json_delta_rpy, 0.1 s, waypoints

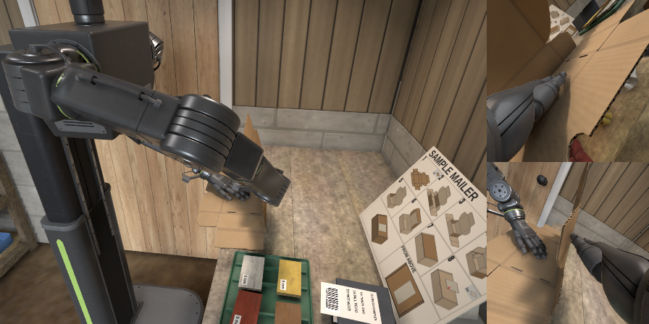R 440 27 924, -19 27 -94, 15 96 25, 24, tips 46 88 61, 23 121 81, 3 129 86, -15 122 82, -34 103 71. L 315 188 784, 27 -9 -96, -90 33 -28, 27, tips 47 -87 63, 22 -122 80, 3 -131 83, -15 -123 81, -33 -103 71. Base. Camera 465 -686 1440, -9 87 -48, 99 11 2

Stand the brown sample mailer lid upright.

{"right": {"position": {"x": -47.8, "y": 13.6, "z": -68.2}, "rotation": {"roll": -12.1, "pitch": 11.4, "yaw": 2.5}, "grip": 0.32, "thumb": {"thumb_x": 3.0, "thumb_y": -1.0, "thumb_z": 0.0}, "index": {"index_x": 0.1, "index_y": -0.1, "index_z": -1.0}, "ring": {"ring_x": 0.0, "ring_y": -0.1, "ring_z": 0.1}, "little": {"little_x": -0.1, "little_y": 0.1, "little_z": 0.1}}, "left": {"position": {"x": -3.2, "y": 1.2, "z": -11.0}, "rotation": {"roll": 0.8, "pitch": 3.6, "yaw": 0.1}, "grip": 0.14, "thumb": {"thumb_x": 0.8, "thumb_y": -0.4, "thumb_z": 0.1}, "index": {"index_x": 1.0, "index_y": 10.7, "index_z": 10.6}, "middle": {"middle_x": 2.0, "middle_y": 10.2, "middle_z": 10.7}, "ring": {"ring_x": 0.9, "ring_y": 10.2, "ring_z": 10.0}, "little": {"little_x": 0.0, "little_y": 0.0, "little_z": -0.1}}, "base": {"forward": -0.1, "left": -0.3, "turn_left": 0.0}}
